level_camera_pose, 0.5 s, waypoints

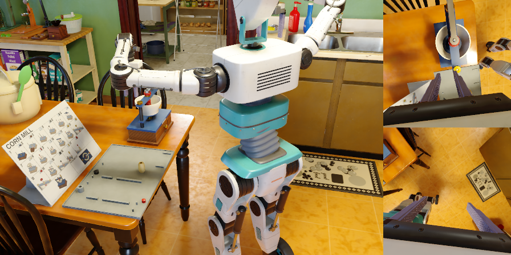R 383 517 1841, 0 100 0, 86 0 51, 128. L -307 701 1593, 0 100 0, 96 0 -27, 40. Base. Camera 1732, -1 49 87, 100 3 0
R596629710500600500586500551128 L423675648500600500596500473040 B500500500

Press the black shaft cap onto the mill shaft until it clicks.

L404700613500600500597500475040
